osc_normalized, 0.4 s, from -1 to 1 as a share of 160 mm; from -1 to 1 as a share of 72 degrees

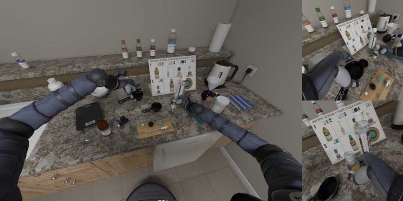R 652 -186 979, 38 73 -57, 89 -46 0, 13, tips 15 31 124, 23 57 125, 7 61 125, -10 41 61, -22 40 55. L 561 55 1135, -13 -48 -87, -97 25 1, 59, tips 15 -9 125, 24 -84 126, 6 -83 125, -10 -42 58, -22 -40 53. Base. Head -3 45. Camera 132 -4 1516, 71 -4 -71, -5 -100 0

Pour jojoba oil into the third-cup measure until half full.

[0.001, 0.001, 0.005, 0.000, 0.000, 0.000, 1.00, 0.000, 0.000, 0.000, 0.001, -0.007, 0.001, 0.000, 0.000, 0.000, 0.000, 0.000, 0.000, 0.000, 0.000, 0.000, -0.011, -0.214, 0.046, 0.001, 0.001, -0.042, 0.09, 0.006, 0.006, 0.001, 0.000, 0.000, 0.000, -0.001, -0.008, 0.001, 0.000, 0.000, 0.000, 0.000, 0.000, 0.000, 0.000, 0.000, 0.000, 0.000, 0.000]
